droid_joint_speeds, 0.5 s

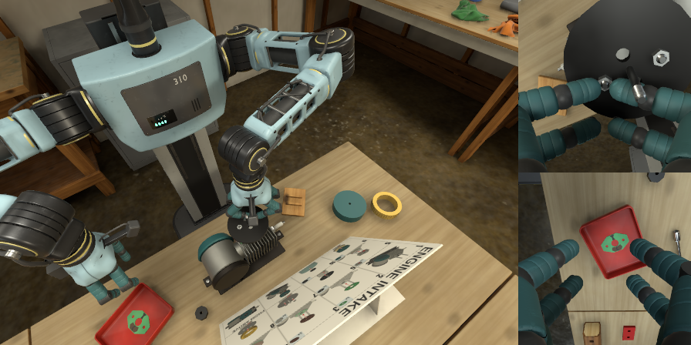R joints 119 67 -109 118 104 -92 49, 411 -266 216, 0 0 -100, 100 0 0, 41, tips 18 -29 131, 19 29 131, -19 28 131, -19 -29 131. L joints 104 24 -98 101 102 -85 137, 429 35 177, 0 0 -100, -47 -88 0, 5, tips 19 11 109, 19 -10 109, -19 -11 109, -19 11 109. Torso joints 654. Base. Camera 706 -87 723, -54 28 -79, 54 84 -7

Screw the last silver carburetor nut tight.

[0.00, 0.00, 0.00, 0.00, 0.00, 0.00, 0.00, 0.63, 0.000, 0.000, 0.000, 0.000, 0.000, 0.000, 0.000, 0.000, 0.000, 0.000, 0.000, 0.000, -0.06, 0.04, 0.05, -0.01, -0.05, -0.05, -0.88, 1.00, 0.000, -0.021, -0.021, 0.000, 0.031, -0.035, 0.000, 0.032, -0.031, 0.000, -0.031, -0.033, 0.000, 0.000, 0.000, 0.000]
